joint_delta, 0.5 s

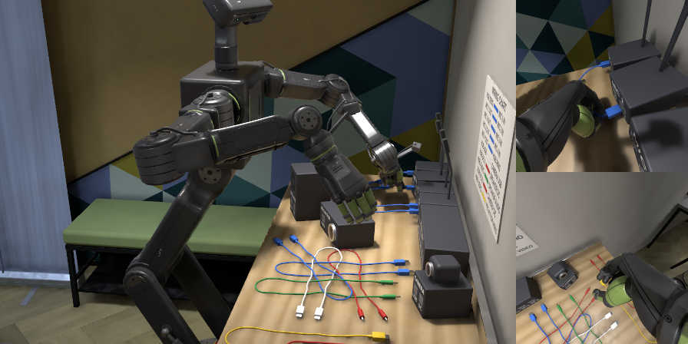R joints 93 96 -82 126 -108 71 -82, 417 -393 290, 29 46 -84, 60 -77 -22, 19, tips 15 30 125, 21 64 125, 4 64 125, -12 65 122, -27 67 109. L joints 76 43 -112 86 -137 85 -12, 531 380 25, 40 9 -91, 18 -98 -2, 0, tips 12 -51 101, 21 -39 101, 7 -45 62, -10 -43 56, -22 -42 51. Torso joints 459. Base. Camera 441 -1563 794, -20 92 -35, 98 21 0

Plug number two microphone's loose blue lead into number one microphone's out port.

R500501500501500500500501t500500500i500500500m500500500r500501500l500500500 L504504499506496497493501t511481484i504516483m500500501r500500500l501501501
